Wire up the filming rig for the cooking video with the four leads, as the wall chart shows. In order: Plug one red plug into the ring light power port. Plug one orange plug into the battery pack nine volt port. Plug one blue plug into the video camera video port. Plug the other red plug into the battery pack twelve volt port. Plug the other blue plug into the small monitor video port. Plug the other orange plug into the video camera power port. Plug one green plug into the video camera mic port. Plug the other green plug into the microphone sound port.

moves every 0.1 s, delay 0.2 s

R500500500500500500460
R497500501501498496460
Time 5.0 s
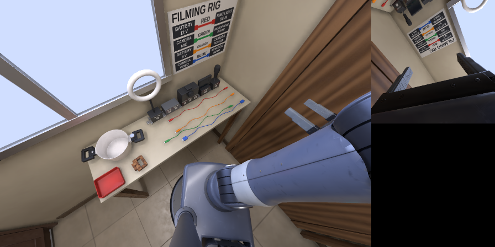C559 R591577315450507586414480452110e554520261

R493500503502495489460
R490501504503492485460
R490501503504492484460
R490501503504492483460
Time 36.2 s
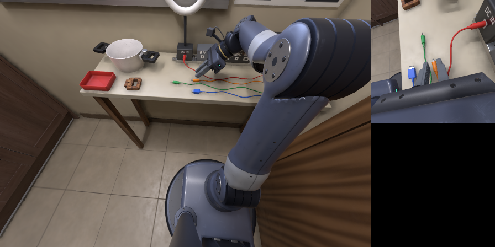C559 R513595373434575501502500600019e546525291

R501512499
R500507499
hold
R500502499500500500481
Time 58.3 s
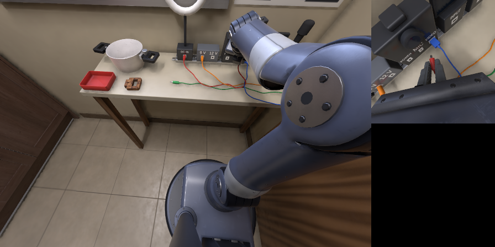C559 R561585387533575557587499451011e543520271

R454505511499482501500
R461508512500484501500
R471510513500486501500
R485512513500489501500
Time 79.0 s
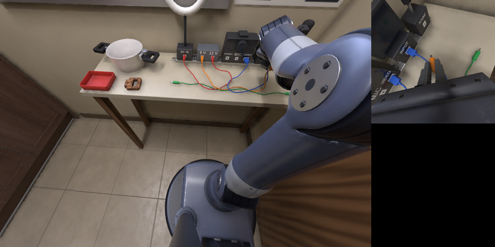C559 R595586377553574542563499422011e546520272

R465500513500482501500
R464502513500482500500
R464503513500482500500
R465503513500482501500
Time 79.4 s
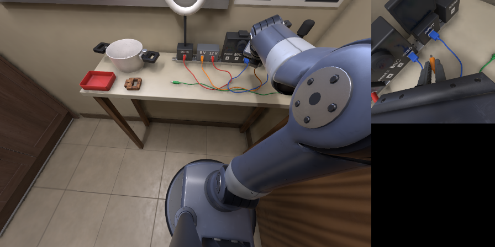C559 R579585382539574554582500442011e545520268

R465503513500482501500
R465504513500482501500
R470507514500483500500
R477509515501485500500
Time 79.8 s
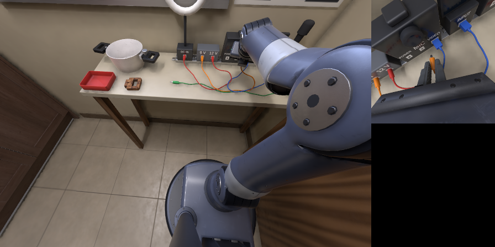C559 R563587388523575563594500466011e544520269

R487512514500488501500
R496512512500492501500
R500508507500496500500
hold
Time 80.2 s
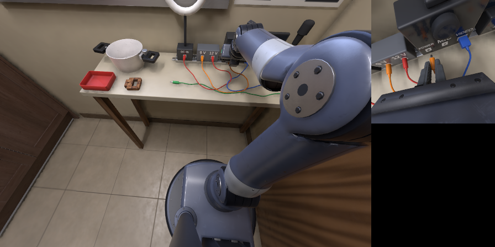C559 R553591394508575566599500489011e544520274

hold
R501499499
hold
R501499503
R501498507499499501500
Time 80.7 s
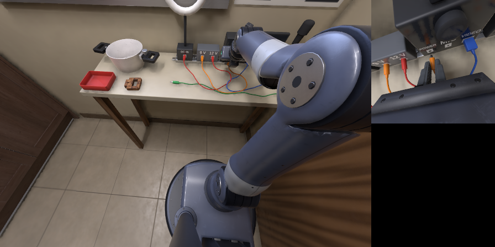C559 R553593396505575566600500492011e544521276

R501498509
R501499509
R501500510
R502499512
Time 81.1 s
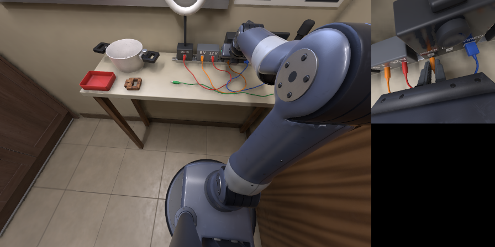C559 R553593399504576565600501493011e545521279

R501500511
R501500508
R501499506
hold
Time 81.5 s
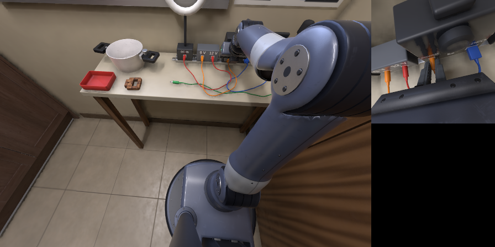C559 R553593401504577564600501493012e545522282

hold
R501499502
R500499498
R500499497
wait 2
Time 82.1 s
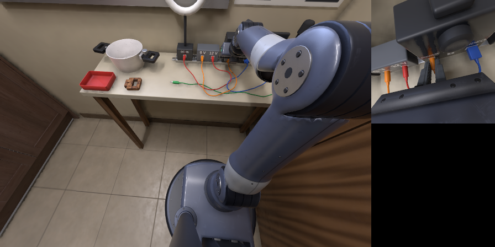C559 R553593401504575565600500493012e545522281

R501499498500500500512
R501499499
hold
hold
hold
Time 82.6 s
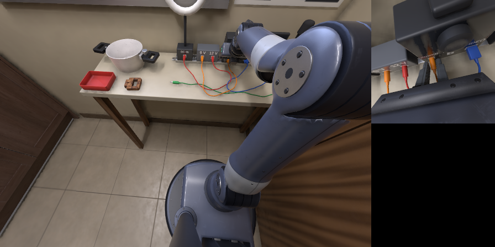C559 R553593400504575566600500493022e545522281

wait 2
R499491493
R496484486500498500503
R488484484500491500500
R480489487500485500500
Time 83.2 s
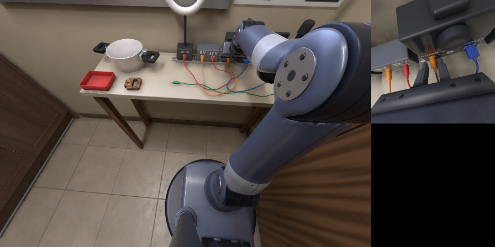C559 R553590398504575566600500493024e545521279

R476494489500482500500
R475497490500481500500
R475497491500481500500
R475496491500481500500
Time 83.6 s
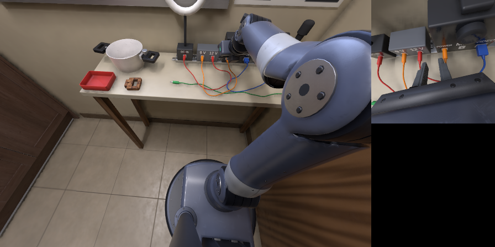C559 R544586393489575565599500516027e544520273

R475497491500481500500
R475498490500481501500
R475499490500480501500
R475499490500480500500
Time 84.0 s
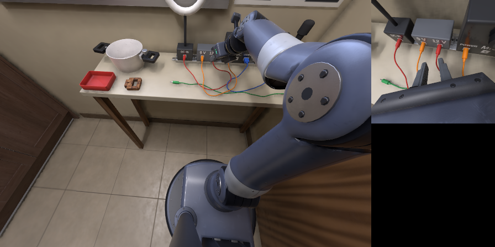C559 R533585389472575559590500543027e544520271

R476499489500481500500
R476500489500481501500
R476500489500481501500
R476501489500481500500
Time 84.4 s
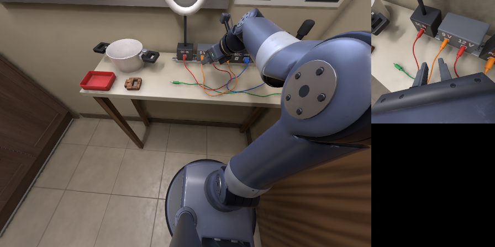C559 R522585384455575549574500568027e544520272

R476501489500481500500
R475501489500481501500
R474503487500481501500
R472505486500481500500
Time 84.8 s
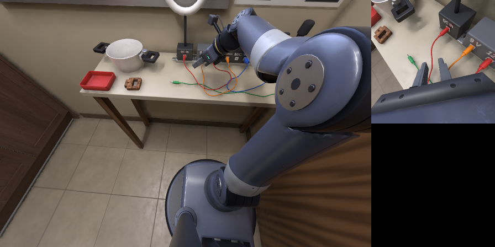C559 R511585379443575534551500586027e544521276

R468509485500481500500
R465512484500482500500
R470511486500485500500
R478509489500489501500
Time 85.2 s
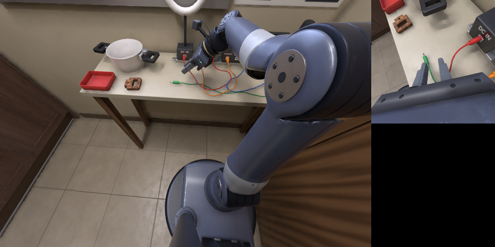C559 R498589373436575516525500597027e542522280

R489505494
R497501498500499500500
hold
hold
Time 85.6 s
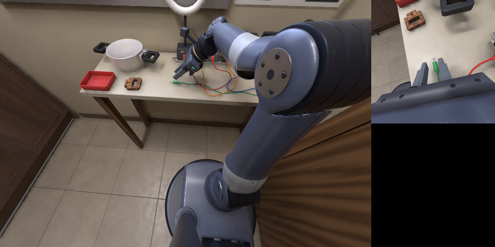C559 R490592369434575508512500599027e540523284

R501506500
R501513499500499501500
R501516499
R501515500
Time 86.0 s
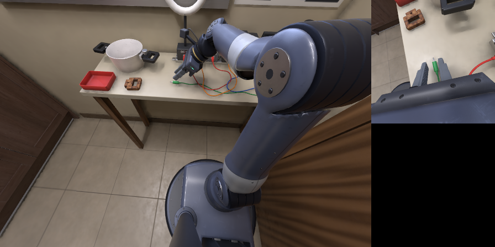C559 R490593369434575508512500599027e540523284

R501514500
R500512499
R500506499
hold
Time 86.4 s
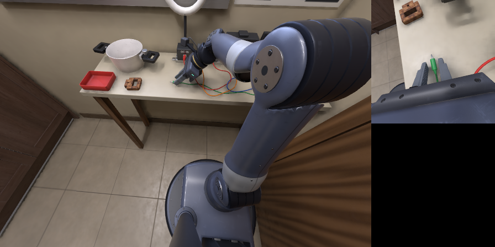C559 R490601369433574507511500599027e540523287

hold
R501500500500500500473
hold
hold
hold
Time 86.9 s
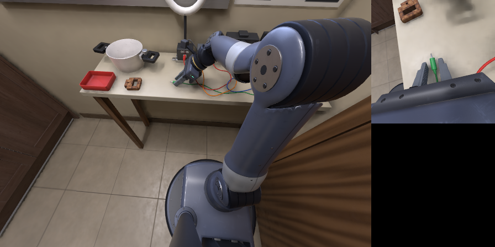C559 R490602369433574507511500599023e540524287

hold
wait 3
R501489500500505500500
R503479500500510500500
R510478500500514500500
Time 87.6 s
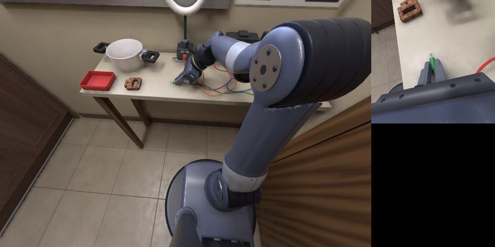C559 R490602369433574507511500599011e540524287

R517483501500517500500
R522488501500518500500
R524491500500519500500
R525492499500519500500
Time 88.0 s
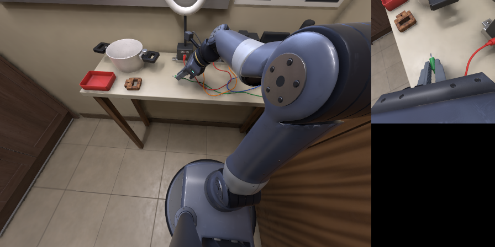C559 R493594370436574520530500595011e541521278

R524492499500519499500
R525492500500519499500
R526492501500519500500
R527493502500519500500
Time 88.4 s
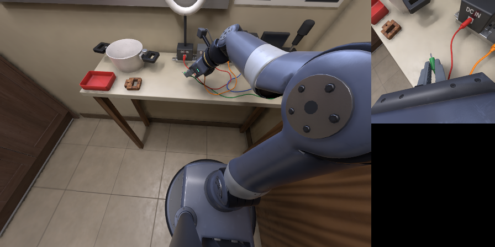C559 R504590370445574537556500583011e543520267

R529494503500519500500
R532494505500519500500
R534496506500519499500
R538497510500519499500
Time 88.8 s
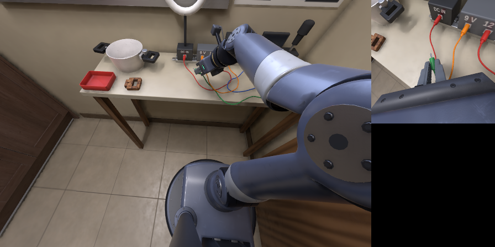C559 R516587371457574552578501563011e543519259

R543499514500519500500
R549502518500519500500
R552503521500519499500
R554504522500519499500
